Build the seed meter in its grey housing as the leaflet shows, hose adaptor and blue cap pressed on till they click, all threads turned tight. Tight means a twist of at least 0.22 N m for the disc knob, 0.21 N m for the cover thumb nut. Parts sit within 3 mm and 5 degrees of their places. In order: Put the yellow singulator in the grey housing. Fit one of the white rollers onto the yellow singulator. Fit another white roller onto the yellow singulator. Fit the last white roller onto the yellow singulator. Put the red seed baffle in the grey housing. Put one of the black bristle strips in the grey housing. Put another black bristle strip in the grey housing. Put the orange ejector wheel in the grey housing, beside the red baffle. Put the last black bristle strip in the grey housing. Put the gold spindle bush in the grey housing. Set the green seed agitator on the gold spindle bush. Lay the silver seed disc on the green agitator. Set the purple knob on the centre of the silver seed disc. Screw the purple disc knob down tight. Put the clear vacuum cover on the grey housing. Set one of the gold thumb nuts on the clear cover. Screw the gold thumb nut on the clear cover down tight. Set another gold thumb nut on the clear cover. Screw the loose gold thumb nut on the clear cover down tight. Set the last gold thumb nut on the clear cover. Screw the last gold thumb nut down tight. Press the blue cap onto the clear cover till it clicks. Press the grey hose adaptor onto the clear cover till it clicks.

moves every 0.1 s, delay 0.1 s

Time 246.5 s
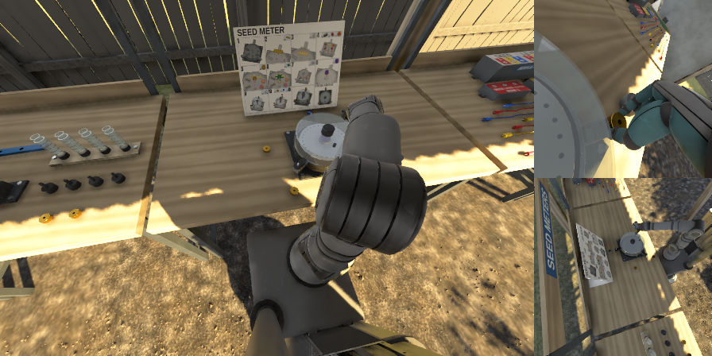C558 R583612346503600500598497519009t512525604i513556605m506537553e526541270 E490558

hold
hold
hold
R500499501500508500500
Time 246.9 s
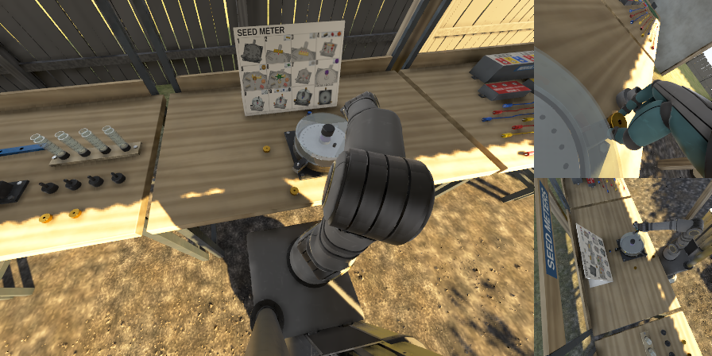C558 R584612346503600500599497510009t512525604i513556605m506537553e528541272 E490558

R500499501500517500500
R501499501500529500500
R501499501500535500500
R501499500500535500500
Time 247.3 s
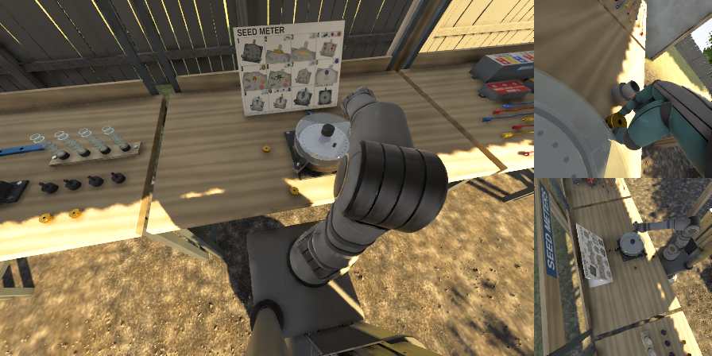C558 R583612346503600499599497488009t511525604i513556605m506537553e532541275 E490558

R500499500500529500500
R500499500500518500500
R500499500500509500500
hold
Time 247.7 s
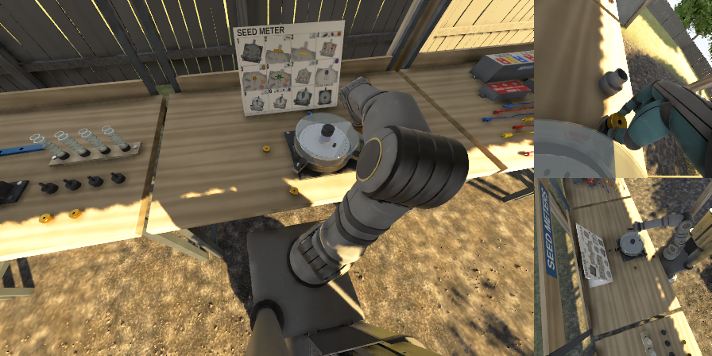C558 R583612346503600499590497457009t511525604i513556605m506537553e542543282 E490558

Rt509542474
hold
hold
hold
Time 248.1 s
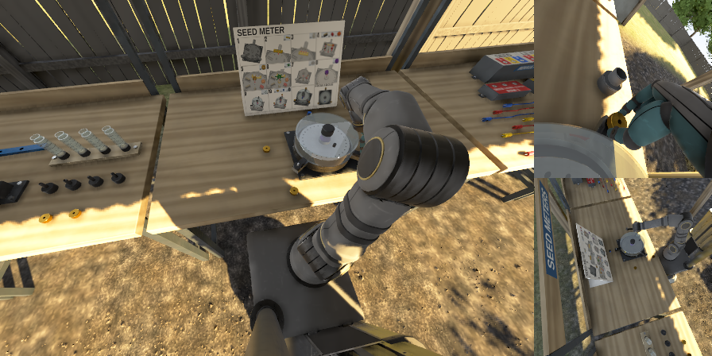C558 R583612346503600499590497456009t512525604i513556605m506537553e542543282 E490558

hold
R500498500
hold
hold
R500498501500510500500
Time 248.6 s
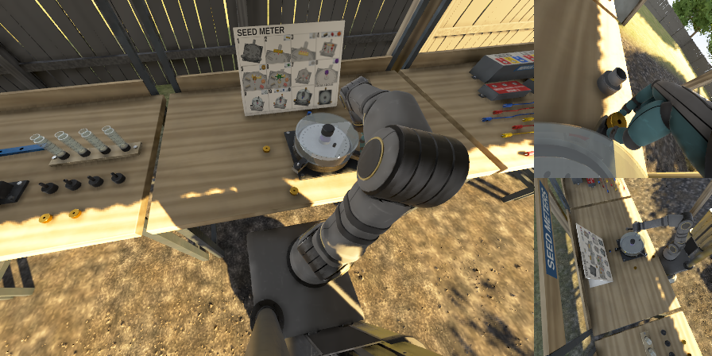C558 R583612346503600499590497456009t513525604i513556605m506537553e542543282 E490558

R500498501500520500500
R501498501500533500500
R501498500500540500500
R500498500500540500500
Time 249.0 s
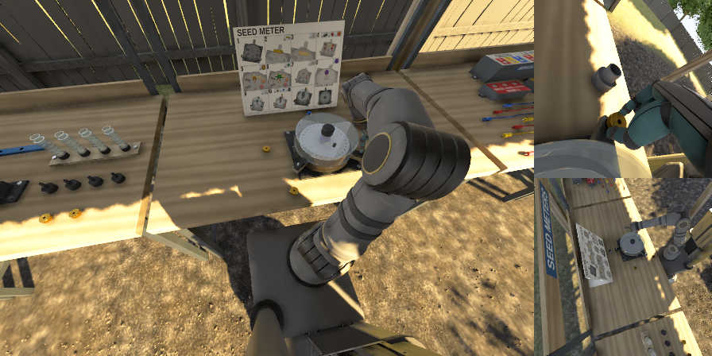C558 R583612346502600498580497440009t513525604i513556605m506537553e547545286 E490558

R500498500500533500500e521514520
R500498500500521500500
hold
hold
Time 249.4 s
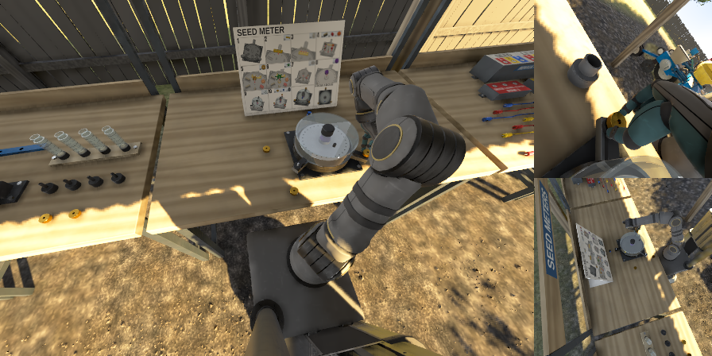C558 R583612346501600497549497413009t513525604i513556605m506537553e554549293 E490558

hold
Rt505534483i507464481
Rt502513496i502486496
Rt500499500i500501500
Rt500499500i500501500
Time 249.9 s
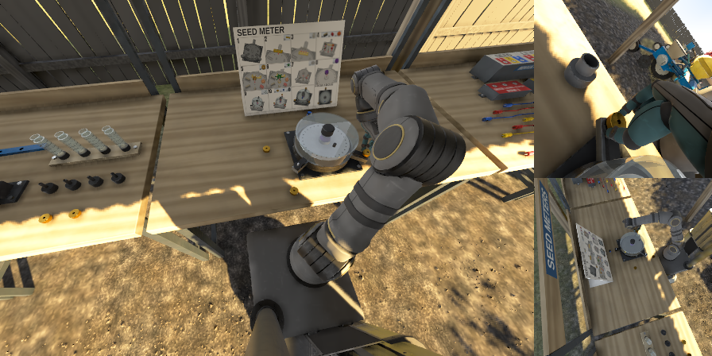C558 R583612346501600497547497412011t513524604i513556605m506537553e555550294 E490558

Rt500499500i500502500
Rt500499500i500502500
Rt500494500i500505500m500500502
Rt500491500i500507500m500499505
Rt500494500i500504500m500500505
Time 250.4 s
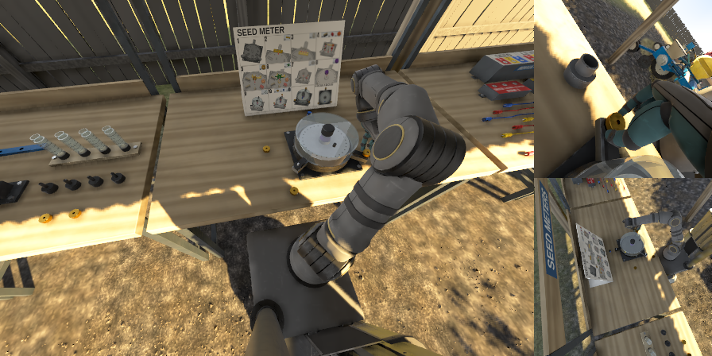C558 R583612346501600497547497412018t513519604i512562606m506537554e555550294 E490558

Ri500500499m500500505
R500500500500498500500t500501500i500498500m500500505
R500500500500487500500t500501500i500499500
R500500500500474500500
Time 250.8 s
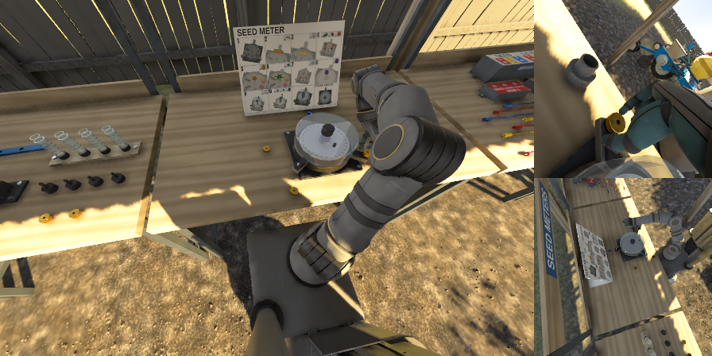C558 R583612346501600497548497412022t513515604i513563605m506537560e554549293 E490558

R500499501500457500500m499500501
R500499500500446500500
R500499500499438500500m500500501
R499500500499436499500
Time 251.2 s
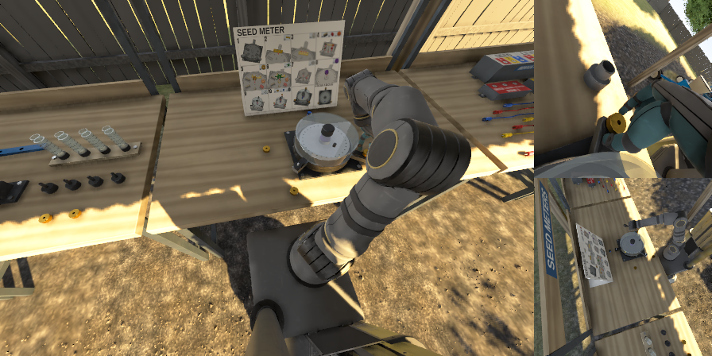C558 R583612346502600499585498447022t513516604i513563605m505537562e543543282 E490558

R499500500499435500500
R499500500500437500500
R500499500500444500500
R501498501501455499500
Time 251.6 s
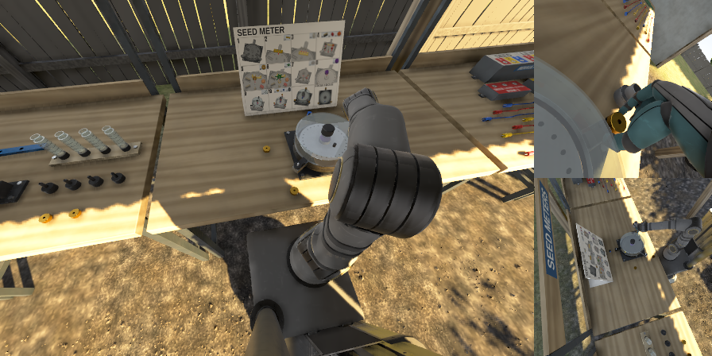C558 R583612346502600499598498520021t513516604i513563605m505537562e525542269 E490558

R501498501501471499500
hold
hold
hold
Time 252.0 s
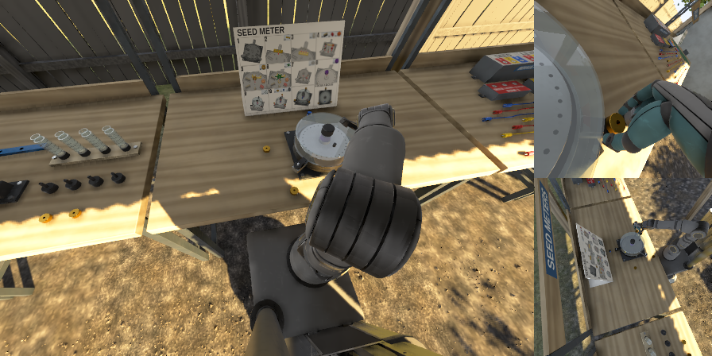C558 R583612346503600501586497551021t513516604i513563605m505537562e523542265 E490558

hold
hold
hold
R500501501
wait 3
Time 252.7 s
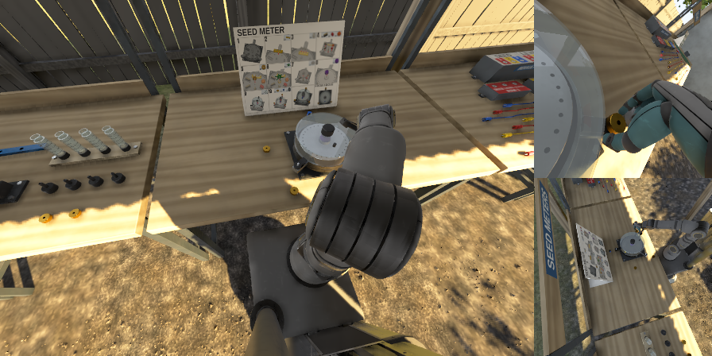C558 R583612346503600501586497551021t513516604i513563605m505537562e523542265 E490558

R501501501499501501500
R501501501499502501500t500502500i500497500
Rt500504500i500495500
Ri500495500
Rt499504500i500495500
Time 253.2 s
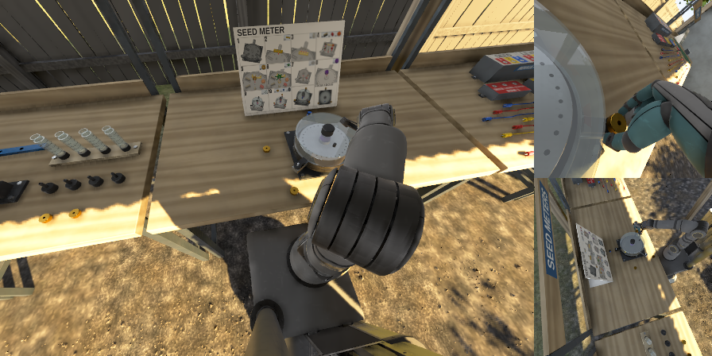C558 R584612346502600501587498549018t513518604i513560605m506537562e523542266 E490558

Rt499504500i500495500
Rt500504500i500495500
Rt500499500i500499500
Rt502517495i503482494m500500499
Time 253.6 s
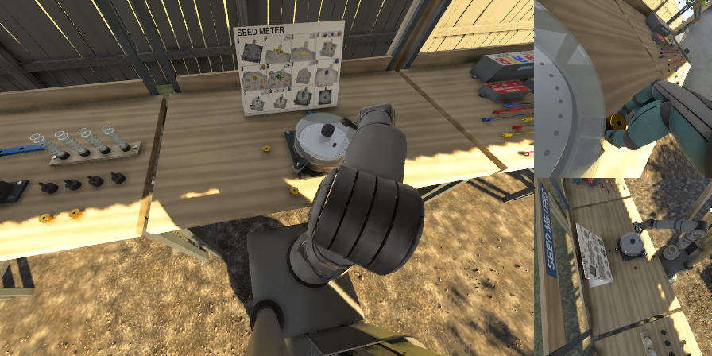C558 R584612346502600501587498549010t513523604i513555605m506537561e523542266 E490558

Rt504534485i507466483m500500497
R500500500t506544474i509458471
R500499500500501500500m500500497
R500499500500509500500t506543473i510458470m500500497
R501499501500520500500
R501500501500532500500t507542474m500500497
R501499501500540500500
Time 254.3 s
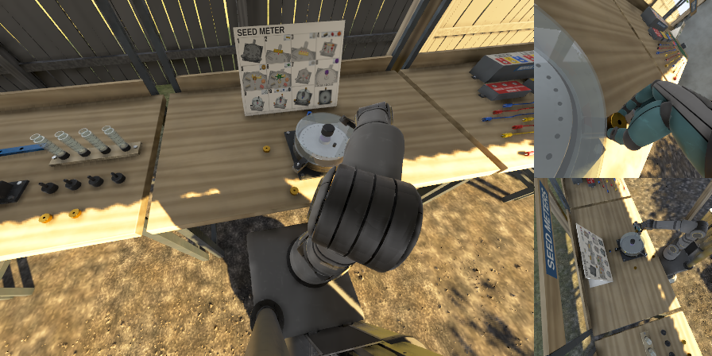C558 R583612346502600500591498542009t511525604i513556605m506537558e524542267 E490558

R501499500500540500500
R501499500500534500500m500500498
R501499499500522499500
Rt515542474m500500498
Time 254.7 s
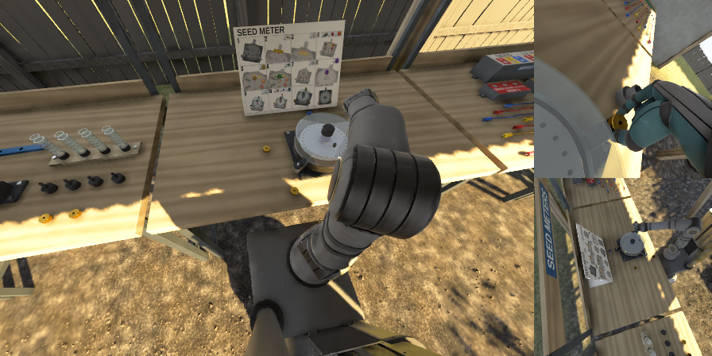C558 R583612346502600499600498495008t505525603i515555605m506537555e533541275 E490558

hold
Rt518542473i508458471m500501499
hold
hold
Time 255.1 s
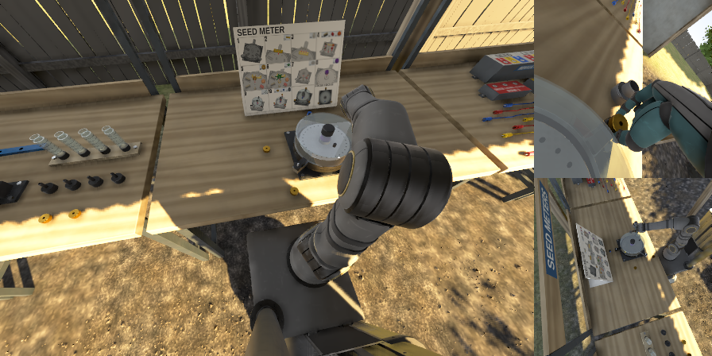C558 R584612346503600499599497489008t504525603i515554605m506537553e533541275 E490558

hold
Rt518542473i508458472
hold
Rt519542472
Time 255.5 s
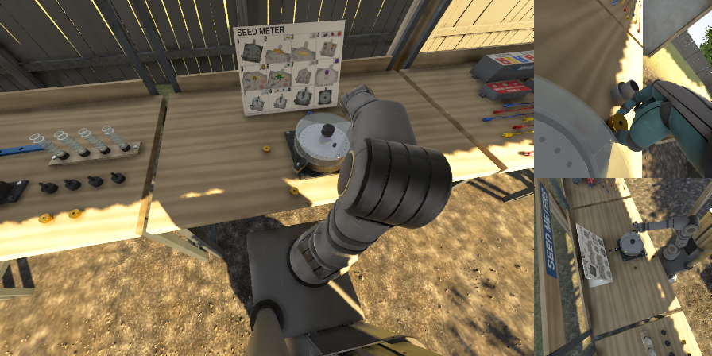C558 R584612346503600499599497489009t505525603i515555605m506538553e533541275 E490558

hold
hold
hold
hold
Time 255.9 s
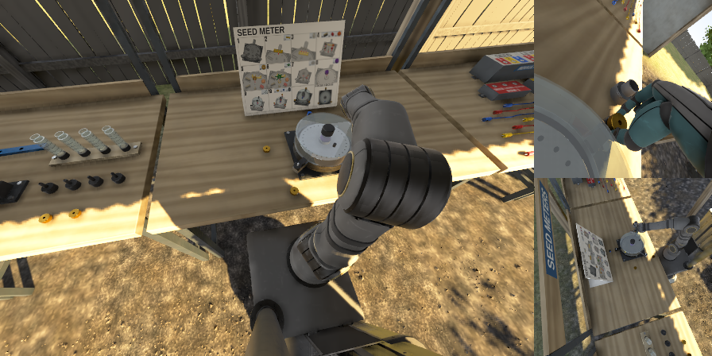C558 R584612346503600499599497489009t509525604i514555605m506538553e533541275 E490558

R501499500500517501500i510458472
R501499500500530501500
R501500500500530500500
hold
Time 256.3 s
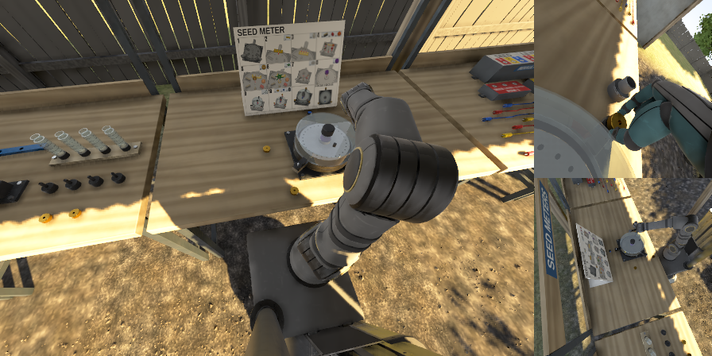C558 R584612346502600499595498470010t510524604i513555605m506538553e540542280 E490558

R500499499500506500500t516543471
hold
hold
Rt515536481i506465482
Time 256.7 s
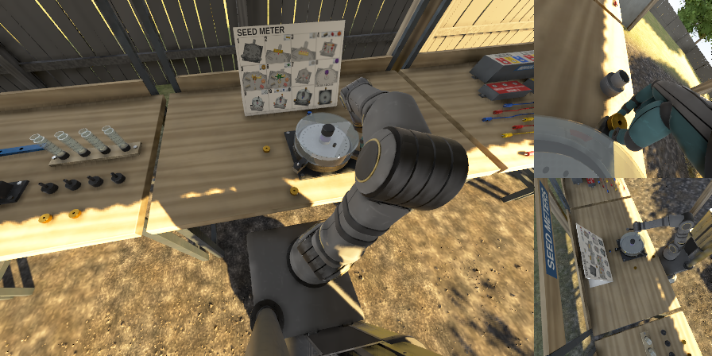C558 R584612346502600499592497462010t509524604i513555605m506538553e541543281 E490558

Rt505513496i501487496
Rt500499500i500501500
Rt500499500i499501500
Rt501499500i500502500
Rt501499500i500502500
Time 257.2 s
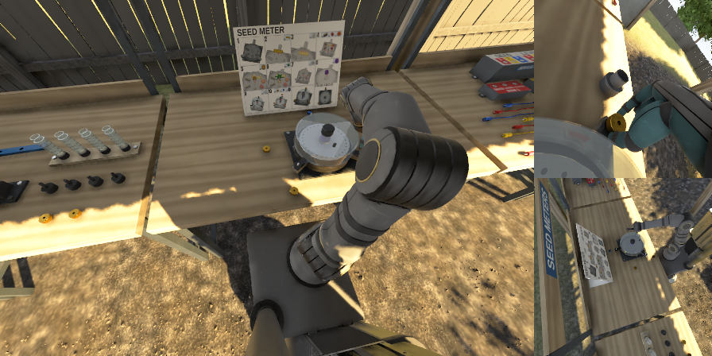C558 R584612346502600498592497461014t508521604i514557605m506538553e541543281 E490558

Rt501495500i500505500m500500501
Rt503491500i499509500m500499505
Rt503494500i499506500m500500505
Ri499502500m500500505
Rt503499501i500498500m500500505
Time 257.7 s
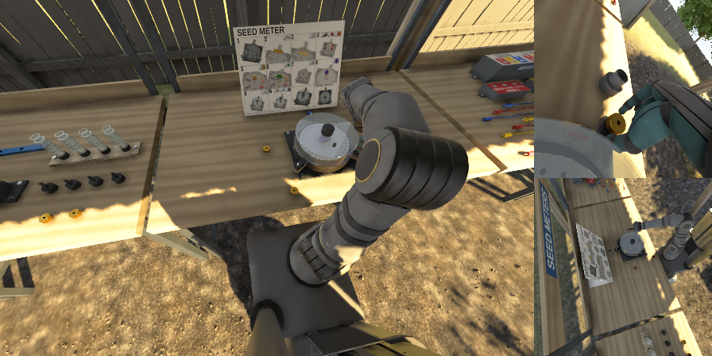C558 R584612346502600499592498461023t511516604i513565605m506537557e541543281 E490558

R499494501
R499488501
R500478501
R499472501t501497500i500502500
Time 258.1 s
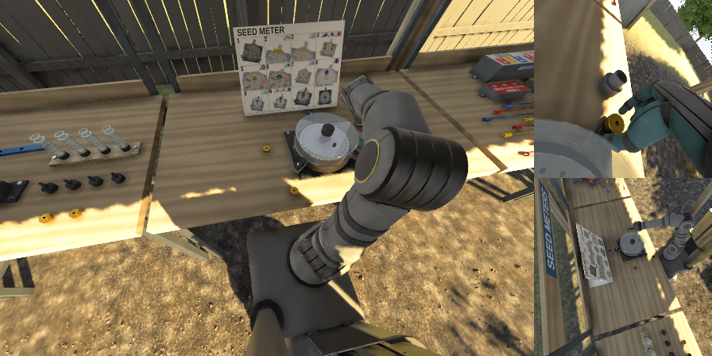C558 R583610346502600499592498461022t513515605i513563605m506537562e540542280 E490558

R495473502500496500500t500498500
R487477503500490500500t499498500
R473476505500479500500
R460473507500470500500
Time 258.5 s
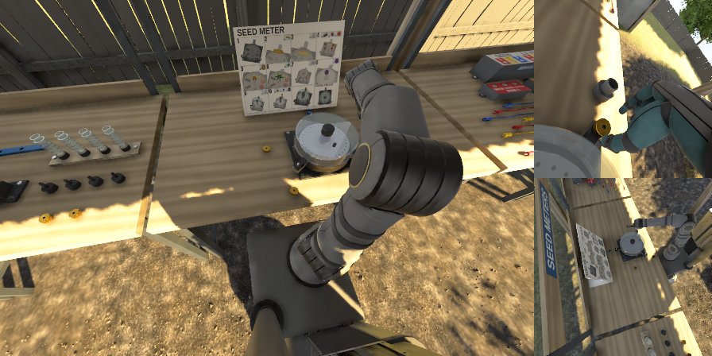C558 R581601347502600499594498467025t513513605i513565605m506537562e535542277 E490558

R450476509500463500500e452501470
R445484510500460500500
R443492511500458500500
R443497511500457500500
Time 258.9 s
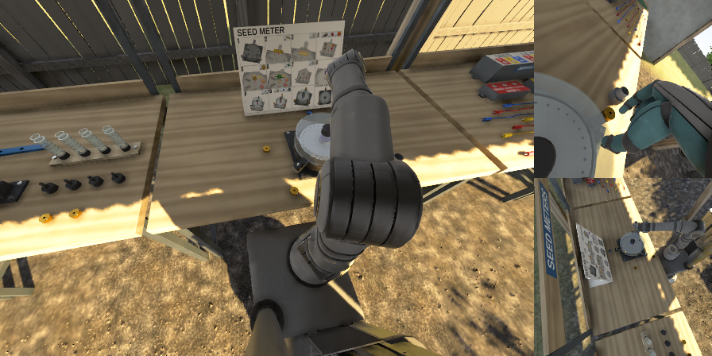C558 R567594349502600500600498503026t513513605i513565605m506537562e523542269 E490558

R444499511500457500500
R444500511500458500500
R443500511500458501500
R443502511500458501500
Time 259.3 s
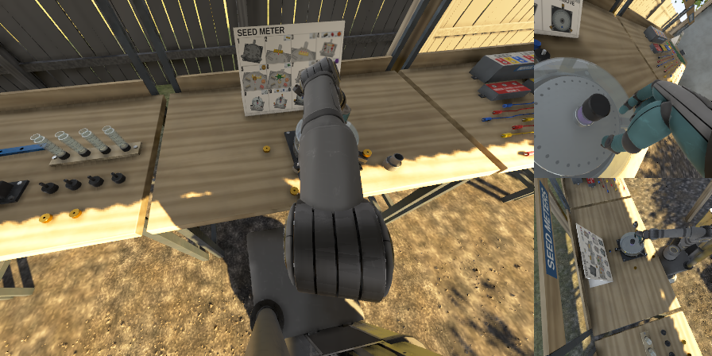C558 R544593353503600501582497557026t513513605i513565605m506537562e516545256 E490558

R443511511500457501500
R444520511500457501500
R444532511499457501500
R444539511499458501500
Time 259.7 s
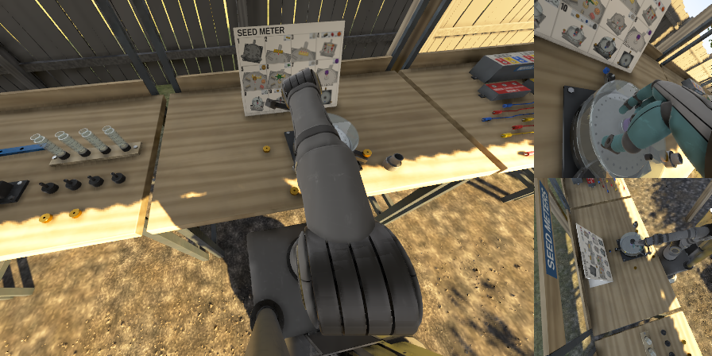C558 R527596357501600502549497587026t513513605i513565605m506537562e520545253 E490558

R445543511500459500500
R449542510500462501500
R460534508500470501500
R473525505500479501500
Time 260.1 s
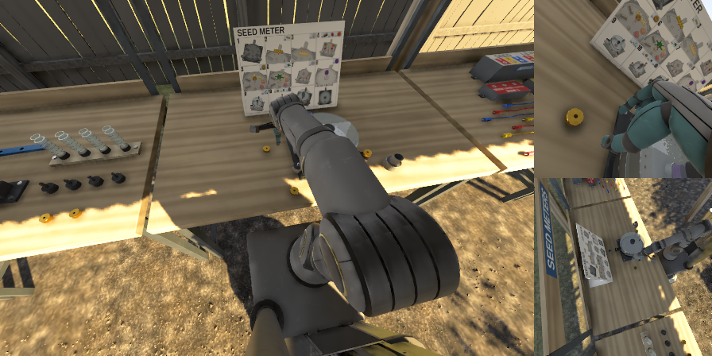C558 R508609360500600502502498600026t513513605i513565605m506537562e526542259 E490558

R486514503500489501500
R494506501500495501500
hold
hold
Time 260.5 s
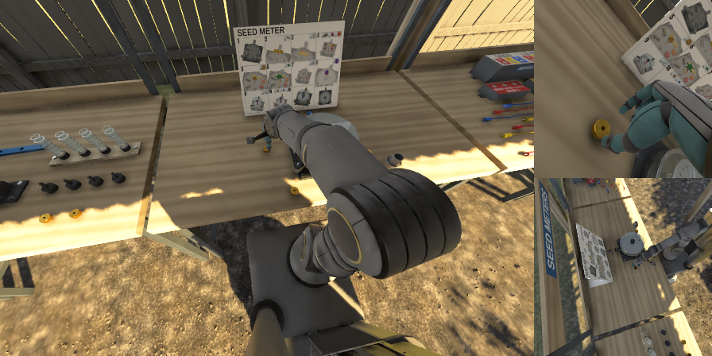C558 R500616361499600502482498598026t513513605i513565605m506537562e529541265 E490558

R501500501500500500500
R501501501
R500507500
R499513498
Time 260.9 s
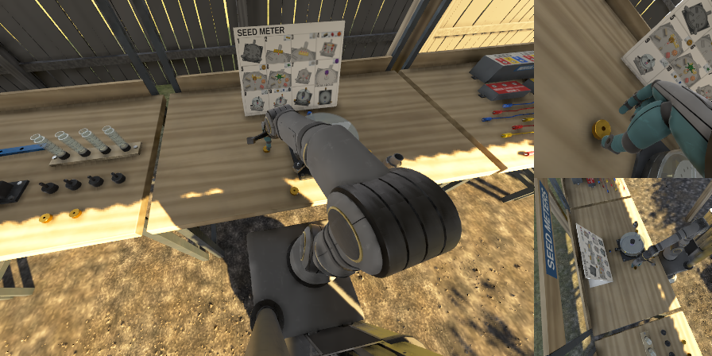C558 R500616361499600502482498598026t513513605i513565605m506537562e529541265 E490558

R499518498
R500519499t500501500i500499500
R500515500t500506499i500495499
R501511501t500502500i500498500
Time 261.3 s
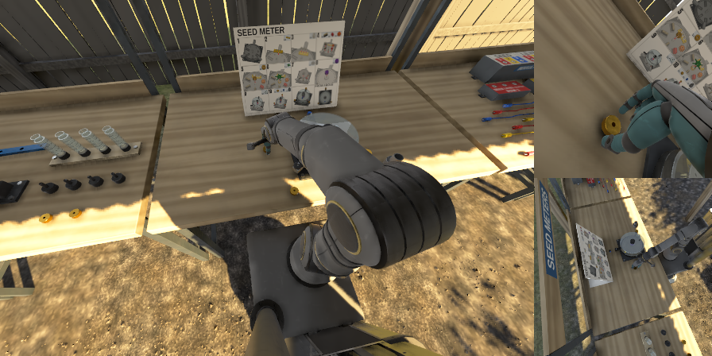C558 R500623361499600502482498598024t513514605i513564605m506537562e529541267 E490558

hold
Rt500499500
hold
Rt500503500i500497500
Rt500505500i500495500
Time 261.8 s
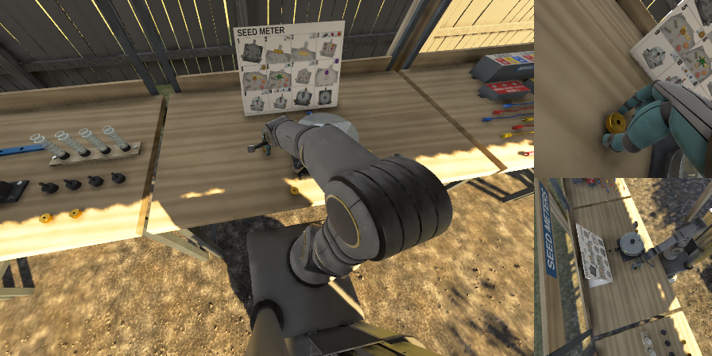C558 R500624361499600502482498598022t513516604i513563605m506537562e529541268 E490558

Rt500505500i500495500
Rt500505500i500495500
Rt500504500i500495500
Rt500502500i500497500
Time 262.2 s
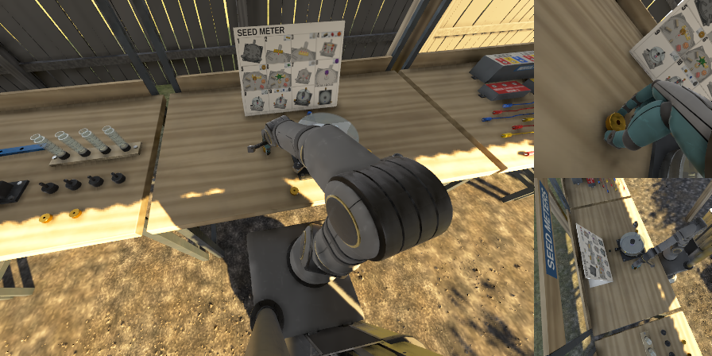C558 R500624361499600502482498598014t513520605i513558606m506537562e529541268 E490558

Rt500504499i500495499
Rt500510497i501490497m500500498
Rt501514496i502486496m500500497
Ri502487496
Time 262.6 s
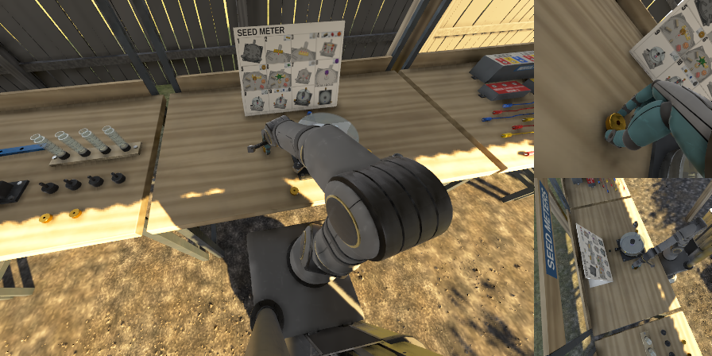C558 R500624361499600502482498598012t512522604i513556605m506537561e529541268 E490558

Rt502514496i502486496m500500497
hold
Rm500500497
hold
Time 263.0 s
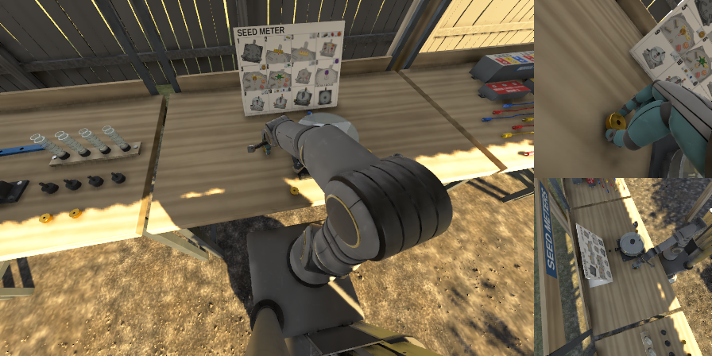C558 R500624361499600502482498598012t513522604i513556605m506537557e529541268 E490558

R499499500
R495497495500497499500t501513497m500500498
R488494489501492499500
R476488477500484500500
R464482467500477500500i502487496m500501498
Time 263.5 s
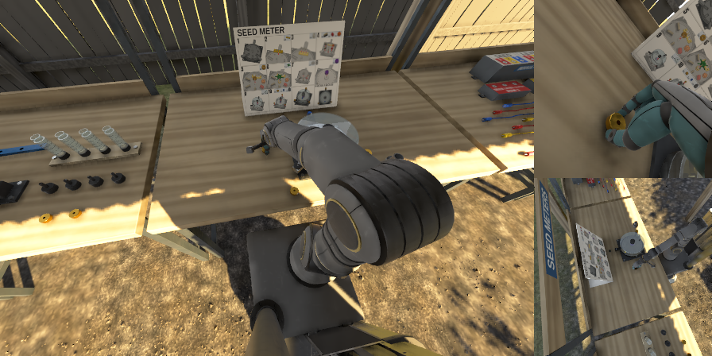C558 R498623358500600503477497597012t513522604i513556605m506537554e529541265 E490558

R455474458499471500500
R450469454500469500500
R448466453500467500500
R448465453500467501500
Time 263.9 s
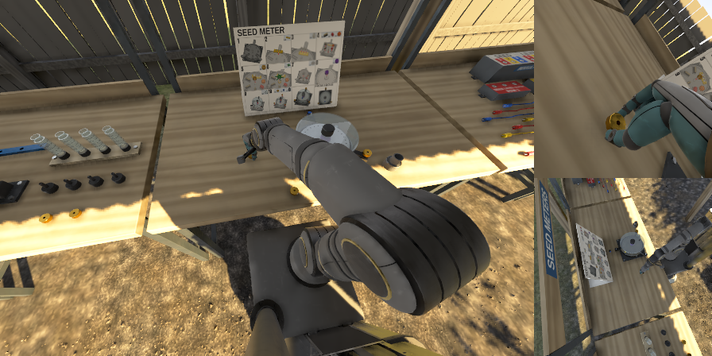C558 R482614344499600503447497585012t513522604i513556605m506538553e533542256 E490558

R450469454499468500500
R454473457499470500500
R463481466499477500500
R474487477499483501500
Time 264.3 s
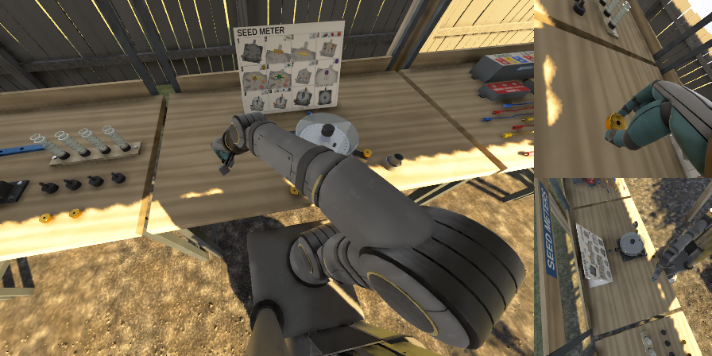C558 R465604329499600502420498560012t513522604i513555605m506538553e537543255 E490558

R487493488
hold
hold
hold
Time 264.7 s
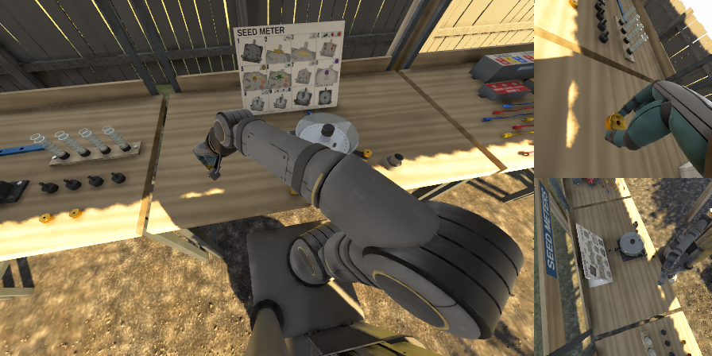C558 R460602324498600501414497550012t513522604i513555605m506538553e537543256 E490558

hold
hold
hold
R501500502
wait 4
B500494500
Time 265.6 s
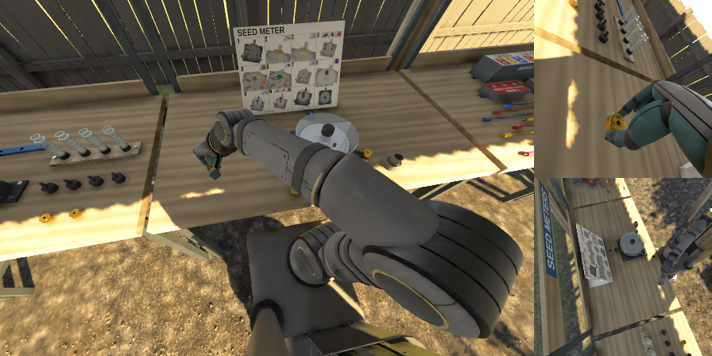C558 R460602324498600501414497551012t513522604i513555605m506538553e537542256 E490558

B500482500
B500468500
B501455500
B501445500
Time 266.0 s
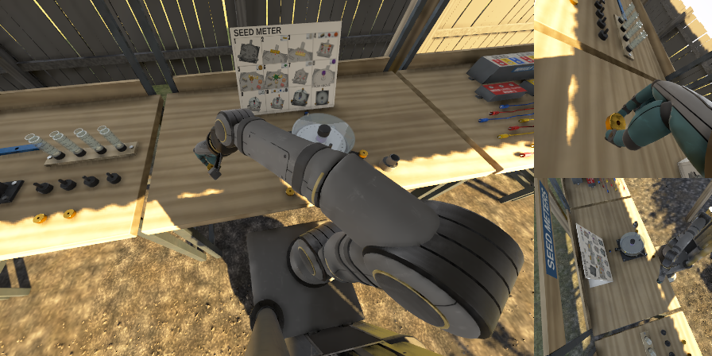C558 R461602324498600501414497551012t513522604i513555605m506538553e540542256 E490558

B501437500
B500432500
B500430500
B500431500
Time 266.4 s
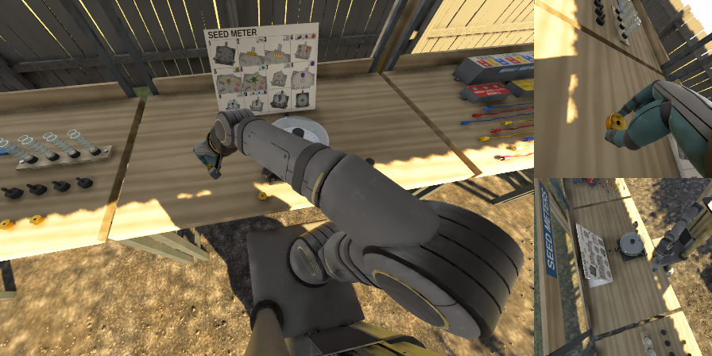C558 R460602324498600501414497551012t513522604i513555605m506538553e541542256 E490558

B501435500
B501442500
B500452500
B500463500
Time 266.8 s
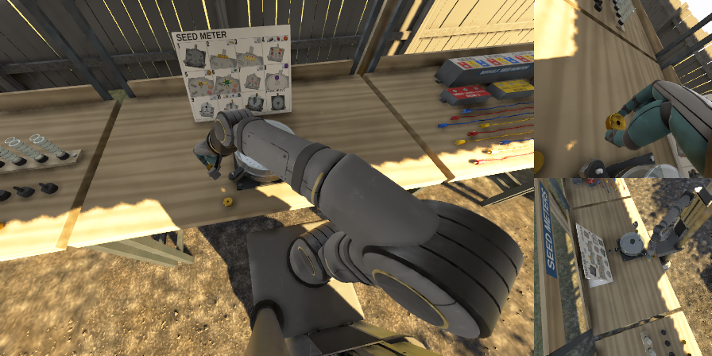C558 R460602324497600501414497551012t513522604i513555605m506538553e537543256 E490558

B500477500
B500490500
hold
hold
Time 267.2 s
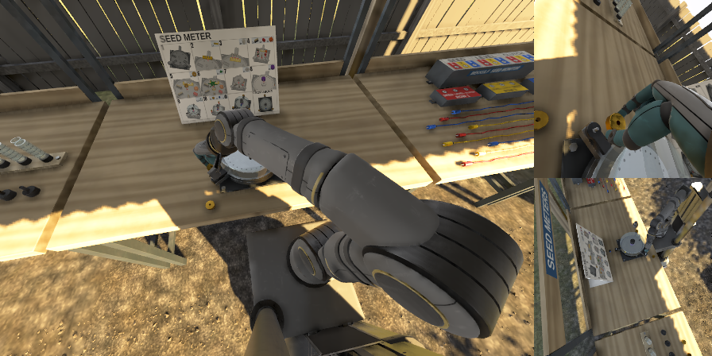C558 R460602324497600501414497551012t513522604i513555605m506538553e537543256 E490558

hold
R501499501
hold
hold
R501503501
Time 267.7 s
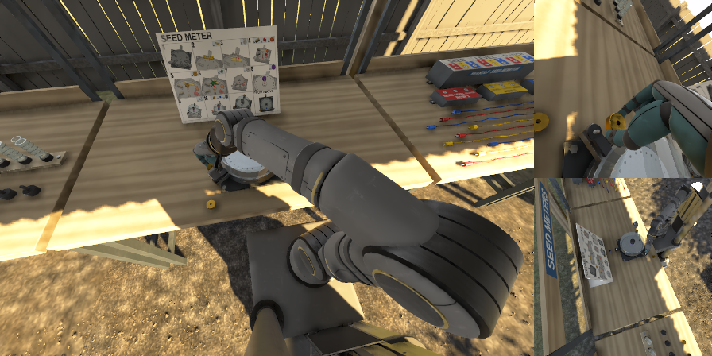C558 R460602324498600501414497551012t513522604i513555605m506538553e537542256 E490558

R501507500
R501510500499499500500
R501510500
hold
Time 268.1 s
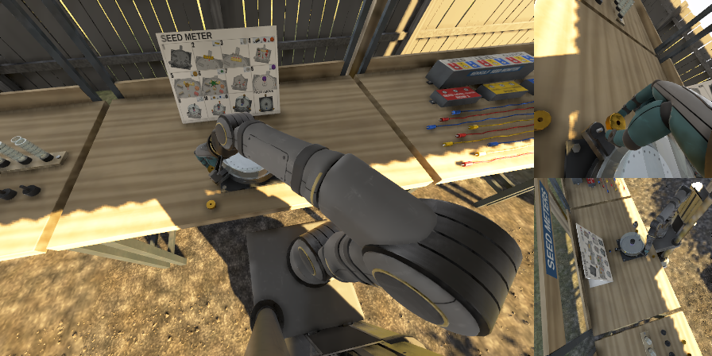C558 R460604324498600501414498550012t513522604i513555605m506538553e537542256 E490558

R500503501
hold
hold
hold
R501504500
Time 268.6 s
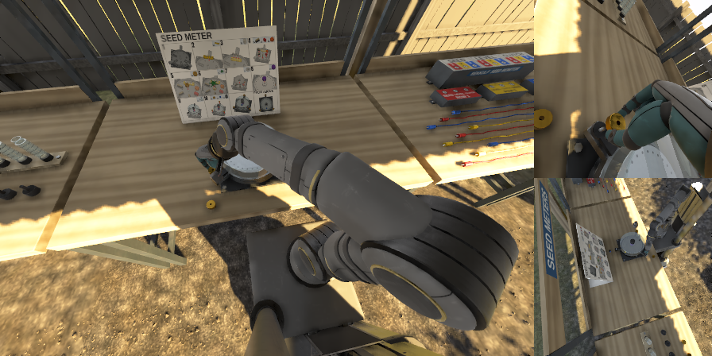C558 R460605324498600500413498550012t513522604i513555605m506538553e537542257 E490558

R501509499499500501500
R501510499
R500508500
R500505501
